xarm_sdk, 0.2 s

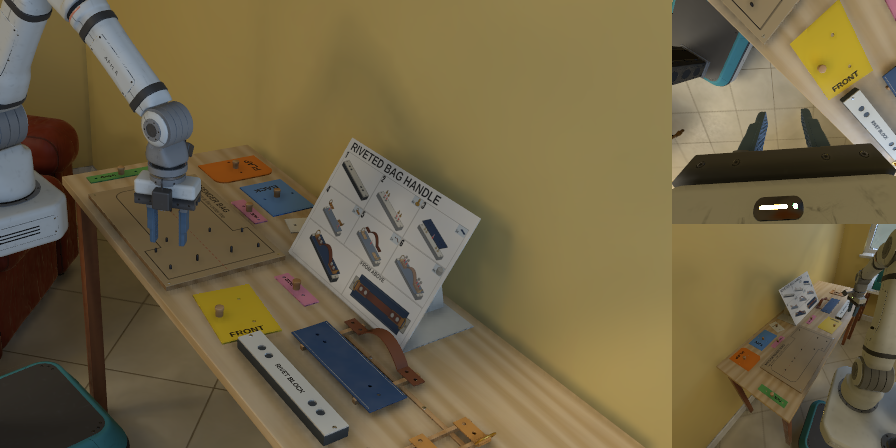R 171 -492 190, 0 0 -100, 64 -77 0, 44. Camera -551 -1620 955, 63 61 -47, 73 -68 9
arm.set_servo_cartesian([171.0, -492.2, 190.1, -179.9, 0.2, 39.8])
arm.set_gripper_position(339)

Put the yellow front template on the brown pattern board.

arm.set_servo_cartesian([206.0, -512.5, 137.9, -179.9, 0.2, 54.8])
